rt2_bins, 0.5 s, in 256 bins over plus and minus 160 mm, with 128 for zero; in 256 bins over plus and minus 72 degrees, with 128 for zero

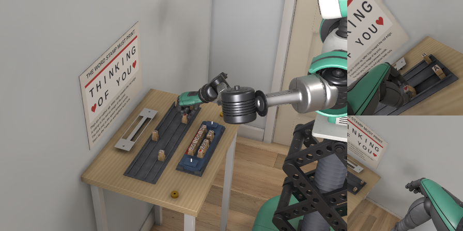R 442 -179 1278, 0 0 -100, 100 0 0, 96, tips 15 -12 123, 21 106 124, 4 106 125, -13 107 122, -28 104 102. L 537 110 882, 17 1 -98, -99 0 -17, 4, tips 15 -33 124, 16 -59 125, 6 -44 73, -10 -40 65, -21 -39 58. Base. Camera 45 1426 1939, 30 -74 -60, -92 -38 0

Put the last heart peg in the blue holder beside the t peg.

0 128 128 128 128 128 128 0 128 128 128 128 128 128 128 128 128 128 128 128 128 128 128 107 135 166 133 133 128 255 128 127 127 128 129 127 128 128 125 128 128 125 128 127 126 128 128 128
